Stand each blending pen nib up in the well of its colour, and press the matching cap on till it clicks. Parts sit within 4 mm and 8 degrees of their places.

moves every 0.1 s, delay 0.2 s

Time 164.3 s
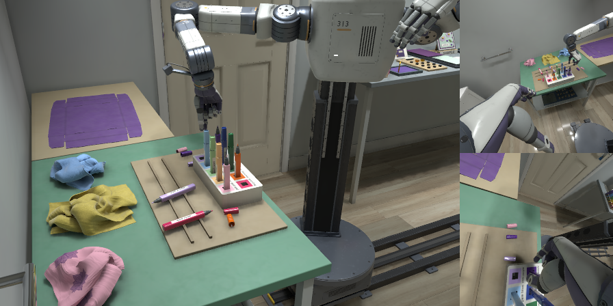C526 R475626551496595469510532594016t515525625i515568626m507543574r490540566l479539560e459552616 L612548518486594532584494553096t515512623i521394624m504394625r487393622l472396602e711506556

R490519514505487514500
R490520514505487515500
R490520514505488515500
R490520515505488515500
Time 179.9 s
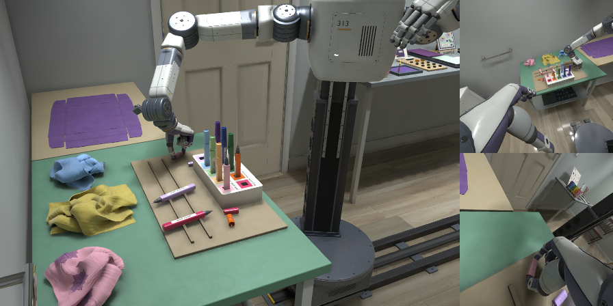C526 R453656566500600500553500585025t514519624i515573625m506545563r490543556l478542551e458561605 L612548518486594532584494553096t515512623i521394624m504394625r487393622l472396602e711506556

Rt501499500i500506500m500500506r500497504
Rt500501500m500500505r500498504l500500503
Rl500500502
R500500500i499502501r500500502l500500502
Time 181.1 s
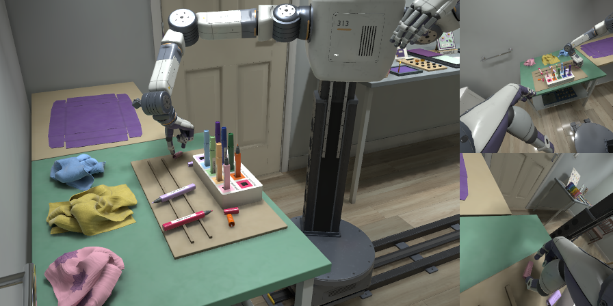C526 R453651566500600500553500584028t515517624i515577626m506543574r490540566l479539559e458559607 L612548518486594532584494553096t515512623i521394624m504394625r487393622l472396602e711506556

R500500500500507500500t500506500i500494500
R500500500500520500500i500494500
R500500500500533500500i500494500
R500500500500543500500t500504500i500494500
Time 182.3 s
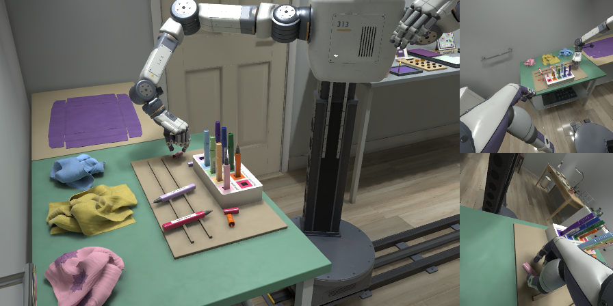C526 R453651566499600501594501467015t515525624i515568625m507543574r490540566l479539559e460550623 L612548518486594532584494553096t515512623i521394624m504394625r487393622l472396602e711506556

R501499504487504507500
R501498504484500509500e508494526
R501499504483499510500e509498528
R501499504484499509500
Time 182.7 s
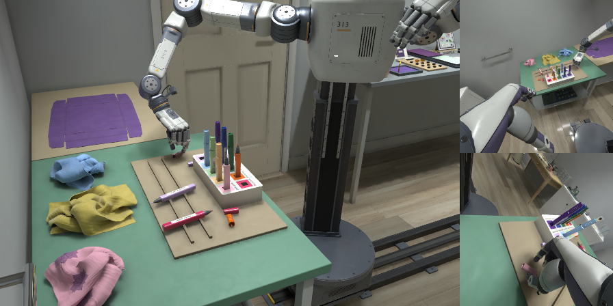C526 R453651566493599488586500449016t515525624i515569626m507543574r490540566l479539559e463545632 L612548518486594532584494553096t515512623i521394624m504394625r487393622l472396602e711506556

R500500504488500507500
hold
hold
hold
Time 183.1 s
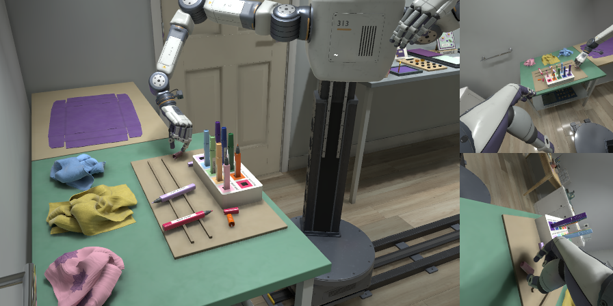C526 R453651567482593469586500449016t515525624i515569626m507543574r490540566l479539559e466546640 L612548518486594532584494553096t515512623i521394624m504394625r487393622l472396602e711506556

R500500500
R500501500
R500507501500499500500
R500513501
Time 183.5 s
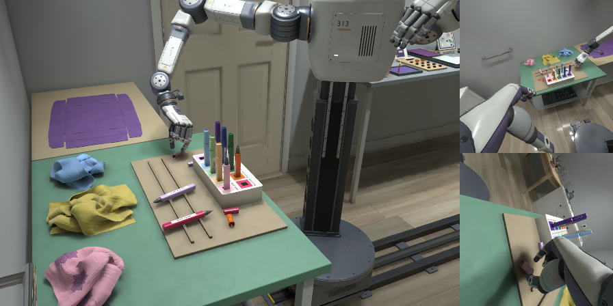C526 R453651567482593469586500450016t515525624i515569626m507543574r490540566l479539559e465546640 L612548518486594532584494553096t515512623i521394624m504394625r487393622l472396602e711506556

R500514501
R500511500
R500506500499500500500
hold
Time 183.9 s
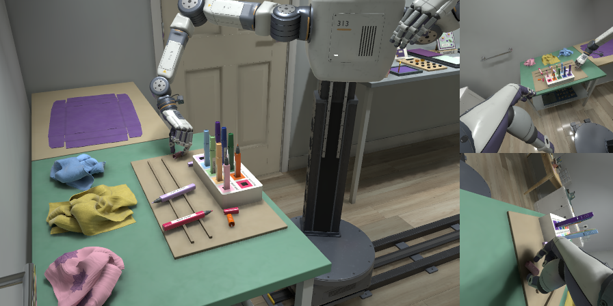C526 R453656567482593468587500450016t515525624i515569626m507543574r490540566l479539559e464548638 L612548518486594532584494553096t515512623i521394624m504394625r487393622l472396602e711506556

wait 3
Ri499500500
Rt500505500i500495500
hold
Rt500506500i500494500
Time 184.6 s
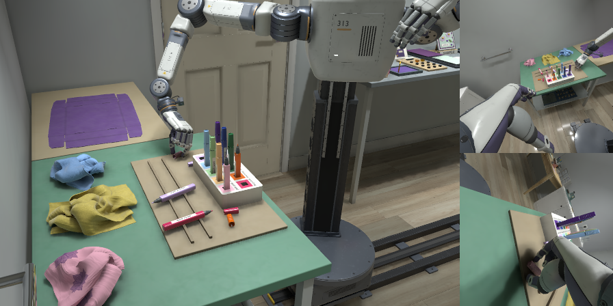C526 R453656567482593468587500450016t515525624i515569626m507543574r490540566l479539559e464549638 L612548518486594532584494553096t515512623i521394624m504394625r487393622l472396602e711506556

Rt500505500i500494500
Rt500505500i500493500
Rt500505500i501493500
Rt500505500
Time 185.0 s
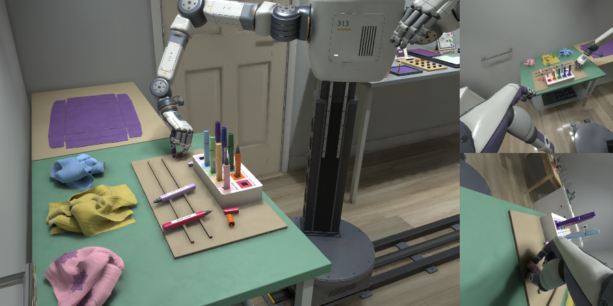C526 R453656567482593468587500450007t515531625i515563626m507543574r490540566l479539559e464549638 L612548518486594532584494553096t515512623i521394624m504394625r487393622l472396602e711506556

Rt500503499i501493498
Rt501506498i502491497m500500497r500500498l500500498
Rt501505498r500500497
R500495498501500499500t501508498i502491498m500500497l501500497
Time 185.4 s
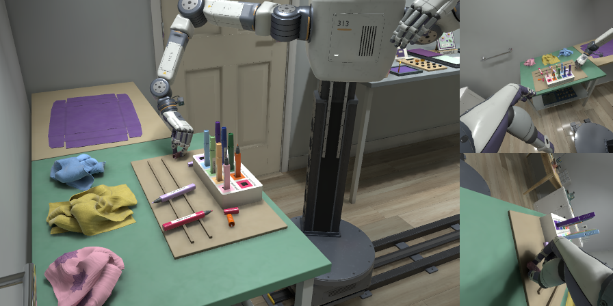C526 R453656567482593467587499450003t515533625i515560626m507543574r490540566l479539559e464549638 L612548518486594532584494553096t515512623i521394624m504394625r487393622l472396602e711506556

R502485494503501497500m500500497r500500497
R506474486506502494500t500507498i500492498m500500497r500500497l501500498
R510468478509504491500t500506499i500493498r500501498l500501498
R514466471511505488500t501506499
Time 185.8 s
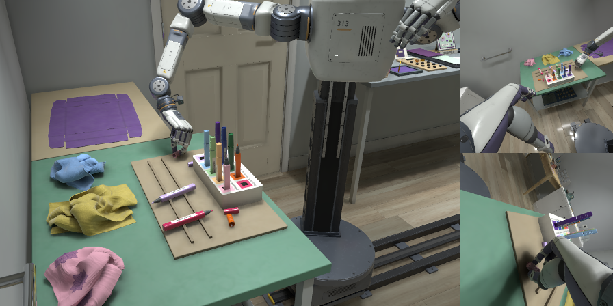C526 R454652566484594470586498449002t515534625i517559627m507543570r490540562l479540556e464546637 L612548518486594532584494553096t515512623i521394624m504394625r487393622l472396602e711506556

R515465467513506486500e495497484
R515466467513506485500
R514466467513506485500
R515466468514506485500i501494498
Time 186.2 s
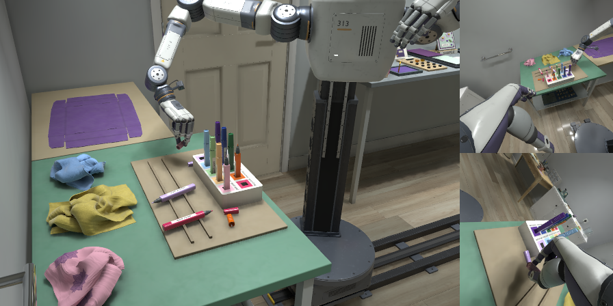C526 R459640556497599484583493444003t515533625i516559626m507543568r490541561l479541555e463543632 L612549518486594532584494553096t515512623i521394624m504394625r487393622l472396602e711506556

R515466467514507485500t501505498l500499501
R515467467513507485500i501495499m500500501r500500501
R515468467513506485500t501506498i501494498
R515472468513506485500t501508498
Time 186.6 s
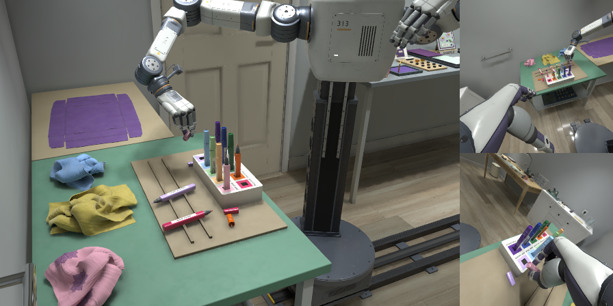C526 R467624542520598505574488434003t515533625i516558626m507543568r490541561l478540555e460548621 L612548518486594532584494553096t515512623i521394624m504394625r487393622l472396602e711506556

R515477468513506485500i501493498r500501499
R515483468513506486500t501507498m500500499
R515489467513506486500l501501499
R515493468513506485500
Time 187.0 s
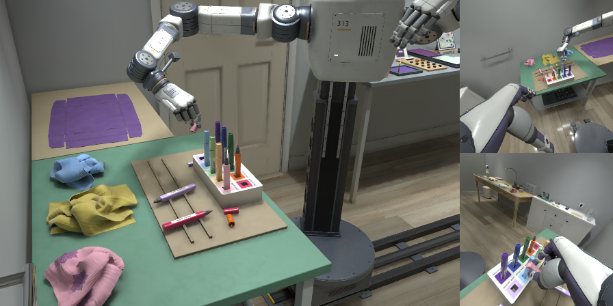C526 R473614531538591518567486427003t515533624i516559626m507544569r490541561l478540556e458554612 L612548518486594531584494553096t515512623i521394624m504394625r487393622l472396602e711506556

R516494468513506485500
R516496468513506485500
R515499468513506486500
R515501469513506486500
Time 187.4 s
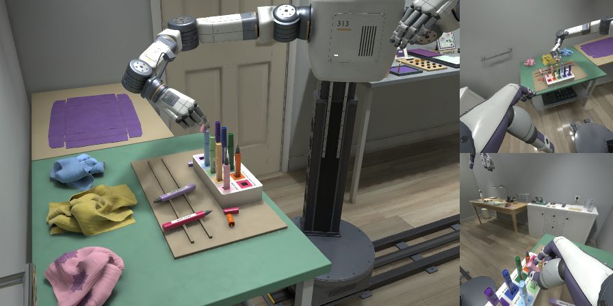C526 R481609516560574531556488418003t515534624i516559626m507544568r490542561l479541555e460565594 L612548518486594531584494553096t515512623i521394624m504394625r487393622l472396602e711506556

R516503469513506486500e511514464
R516506470513506486500
R515509470513506486500
R513513475511505488500
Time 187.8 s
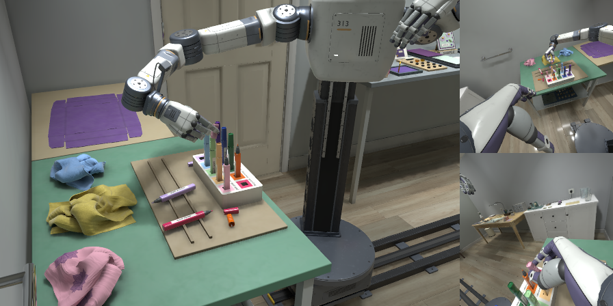C526 R488609503576553537547494412003t515534624i516559626m507544568r490542561l479541555e464572579 L612548518486594531584494553096t515512623i521394624m504394625r487393622l472396602e711506556

R509516482507504492500
R505513490504502495500
R503507497502501498500
R501502500
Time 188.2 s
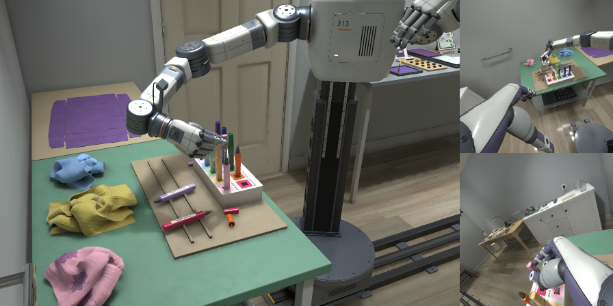C526 R493613494585536538541499409003t515534624i516559626m507544568r490542561l479541555e470578569 L612549518486594532584494553096t515512623i521394624m504394625r487393622l472396602e711506556

hold
hold
R500500500498504500500
R500501500497507500500
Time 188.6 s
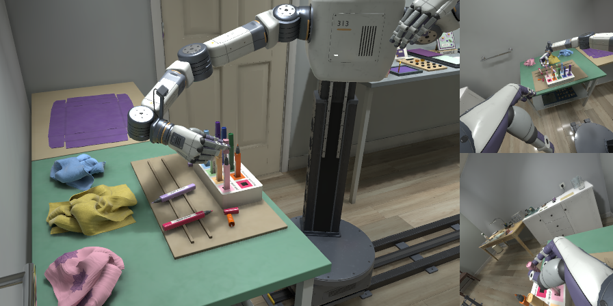C526 R493614494586534538540500409003t515534624i516559626m507544568r490542561l479541555e470579569 L612548518486594532584494553096t515512623i521394624m504394625r487393622l472396602e711506556

R500504501
R500508501499502500500
R500514499
R500517499
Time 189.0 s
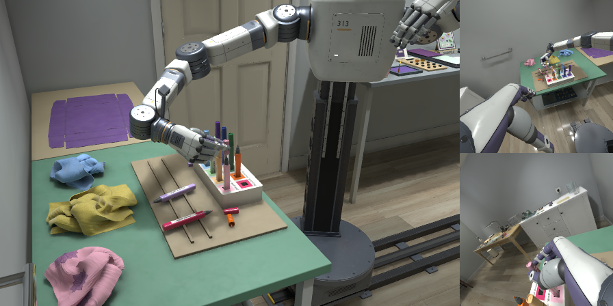C526 R493615494588535532535497406003t515534624i516559626m507544568r490542561l479541555e469579573 L612548518486594532584494553096t515512623i521394624m504394625r487393622l472396602e711506556

R500515500
R500510501
R500505500
R500502500
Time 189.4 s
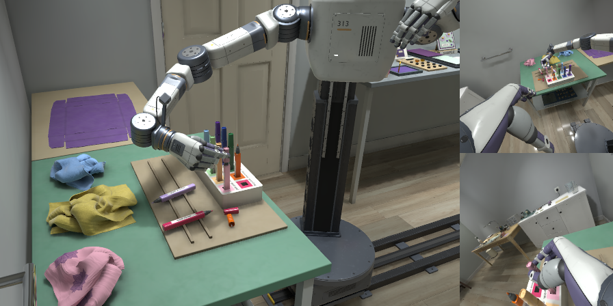C526 R493621494588535531534497406003t515534624i516559626m507544568r490542561l479541555e470582572 L612549518486594532584494553096t515512623i521394624m504394625r487393622l472396602e711506556

hold
hold
Rt500503499i500496499
R500500500t499500500i500499500
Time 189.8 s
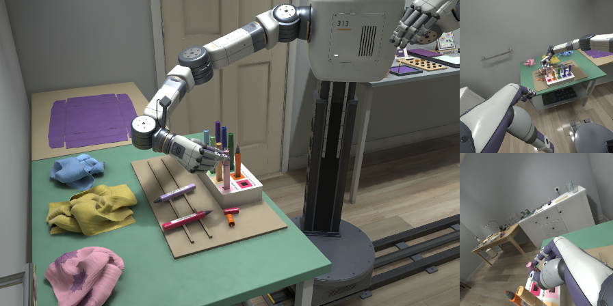C526 R493622494588535531534497406003t515533624i516559626m507544568r490542561l479541555e470582571 L612549518486594532584494553096t515512623i521394624m504394625r487393622l472396602e711506556

Rt500498500i500502500
Rt501496500i500504500
Rt500490500i499512499m500500502r500500501l500500501
Rt500492500i499510499r500500502l500500502
Rt500497500i500506499m500499503
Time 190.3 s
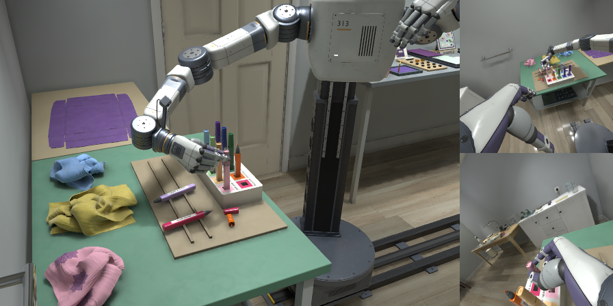C526 R493622494588535531534497406007t516530624i516562626m507544568r490542561l479541555e470582571 L612548518486594532584494553096t515512623i521394624m504394625r487393622l472396602e711506556

Ri500500499m500499503r500500502l500500502
Rt500501500i500499500m500500502r500500502
Rm500500502l500500502
R499495500500500501500m499501502r500500502l500499501
R497486500499499502500i500499500
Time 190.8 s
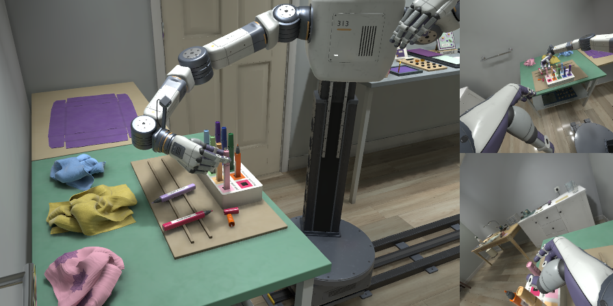C526 R493622494588535531534497406016t515525625i515569625m507543572r490541564l479540558e470582571 L612548518486594532584494553096t515512623i521394624m504394625r487393622l472396602e711506556

R492482500497499505500r500499501l500499501
R487486500494498510500
R482495501492496514500r500499501
R479505501491495516500
